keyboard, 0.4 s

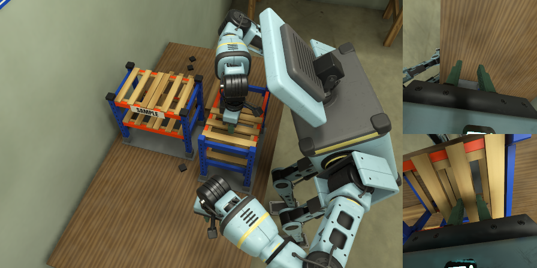R 72 907 666, -1 100 0, -30 0 -95, 27. L 0 966 345, 0 100 -1, -95 0 31, 35. Base. Camera 1198, -4 82 57, 100 4 0

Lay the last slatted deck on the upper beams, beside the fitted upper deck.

R> r6 z11
